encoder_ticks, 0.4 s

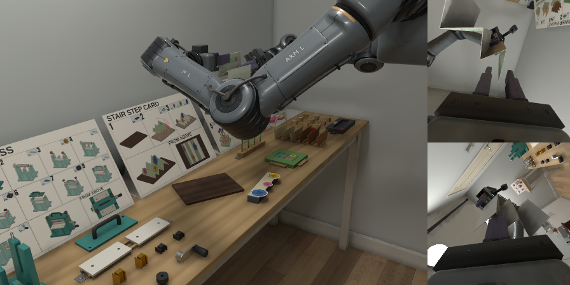R joints 39 33 -38 86 -55 36 -24, 524 -31 1200, -1 100 0, -53 -1 -85, 0. L joints 39 31 -23 84 -70 32 32, 541 71 1245, 1 -100 -1, 100 1 0, 32. Torso joints 658. Base. Camera -124 979 1396, 57 -74 -35, -80 -60 -3
2487,2428,1620,3026,1418,2462,1778,0,2491,2398,1781,3004,1255,2417,2416,32,658,0,0,2048

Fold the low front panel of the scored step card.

2487,2428,1620,3026,1418,2462,1778,1,2491,2398,1781,3003,1255,2417,2416,0,658,0,0,2048
